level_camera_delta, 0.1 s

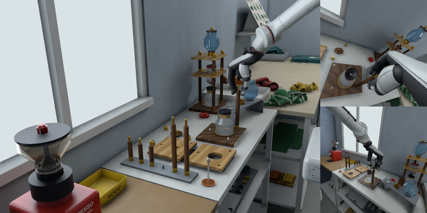R 344 381 1343, 1 100 0, -49 0 87, 22, tips 22 45 176, 34 89 178, 9 88 177, -14 58 93, -30 55 85. Base. Camera 593, -1 31 95, 100 5 0

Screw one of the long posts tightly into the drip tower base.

R501499501501487501499t500499500m500500500r500500500l500500499
